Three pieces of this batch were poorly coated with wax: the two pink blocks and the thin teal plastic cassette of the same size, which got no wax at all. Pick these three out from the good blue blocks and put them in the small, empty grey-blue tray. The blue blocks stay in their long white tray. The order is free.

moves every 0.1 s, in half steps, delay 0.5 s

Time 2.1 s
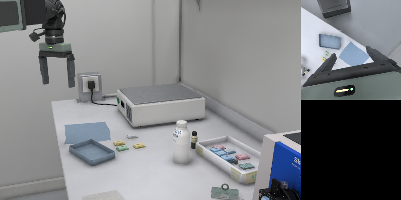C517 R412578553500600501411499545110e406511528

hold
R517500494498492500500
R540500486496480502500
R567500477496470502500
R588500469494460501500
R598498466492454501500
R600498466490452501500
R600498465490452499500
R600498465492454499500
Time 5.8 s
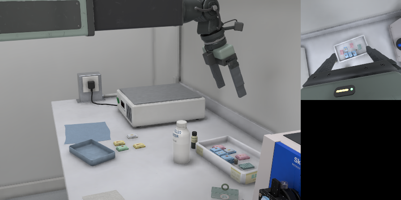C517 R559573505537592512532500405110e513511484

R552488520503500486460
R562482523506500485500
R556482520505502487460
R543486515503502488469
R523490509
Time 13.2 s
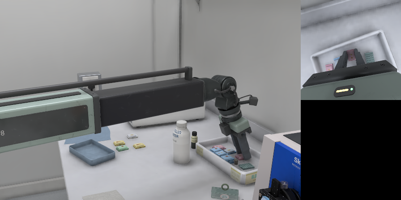C517 R574631511534593512532500405026e530569490

R436468445506514481500
R422478441503516486500
R411486444501518492500
R407490450501522494500
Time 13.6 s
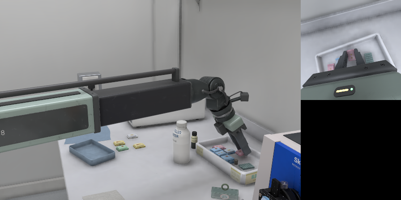C517 R574625510551584517532500405026e518569486

R403496463498524498500
R398500479498526500500
R396502495498528502500
R395506507500528504500
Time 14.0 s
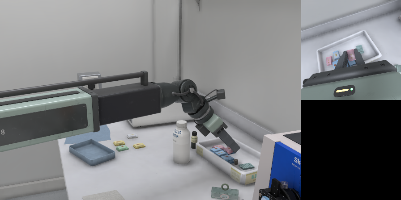C517 R561619500566574516523500403026e495569476

R396510517499530506500
R395512523499530508500
R395512525501530508500
R395512525501532508500
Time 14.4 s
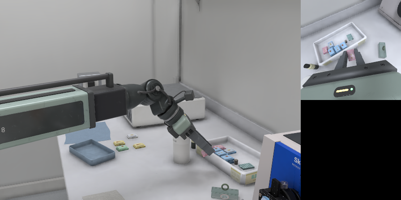C517 R539617492570572505507500400026e472569474

R395514527501532510500
R394514529501534510500
R394512531501534508500
R395512537503534508500
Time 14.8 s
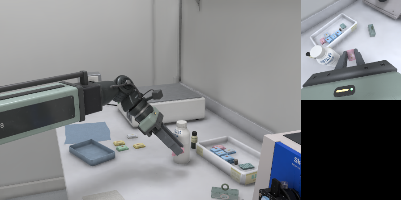C517 R516618495567574490485500401026e454569484

R397512543503534508500
R400512548503534508500
R402512550503534508500
R404514550505532511500
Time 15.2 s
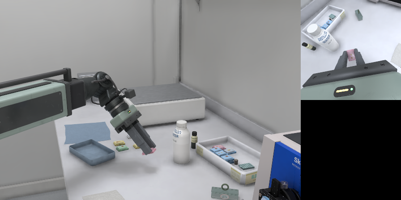C517 R493621500559577476462500407026e439569496

R417516545507528511500
R438516538507522509500
R465510522505512507500
R487504509502504504500
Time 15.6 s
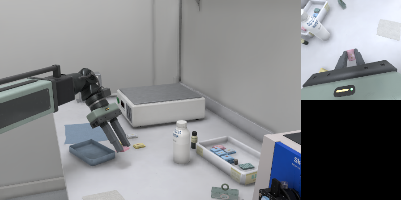C517 R471623509549580465441501419026e428569510

hold
hold
hold
hold
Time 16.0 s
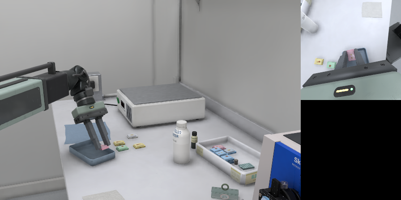C517 R454626518536584460426501433026e421569522

R504508498506500505500
R506516499511500509500
R506522497515500514500
R502526498518500518500
R502526498520500518500
